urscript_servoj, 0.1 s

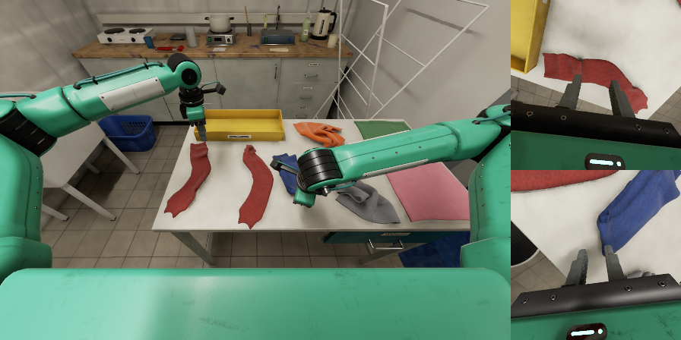R joints 91 40 -101 140 -115 91 29, 411 -145 955, 31 -8 -95, 90 -29 32, 26. L joints 91 39 -87 95 92 -94 -18, 617 188 1023, -1 0 -100, -97 -26 1, 42. Torso joints 642. Base. Head 0 52. Camera 131 0 1426, 62 0 -79, 0 -100 0
servoj([1.5904, 0.7003, -1.7684, 2.4462, -2.0038, 1.5822, 0.5074]) # right
rq_move(194) # right
servoj([1.5900, 0.6796, -1.5146, 1.6658, 1.5983, -1.6381, -0.3224]) # left
rq_move(157) # left
set_torso([0.642])
set_base([0.000, 0.000, 0.0000])
set_head([-0.0010, 0.9007])

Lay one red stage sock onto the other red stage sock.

servoj([1.5851, 0.6651, -1.7608, 2.4270, -1.9887, 1.5880, 0.5209]) # right
rq_move(152) # right
servoj([1.5861, 0.6817, -1.5158, 1.6582, 1.5949, -1.6347, -0.3324]) # left
set_head([0.0003, 0.9007])
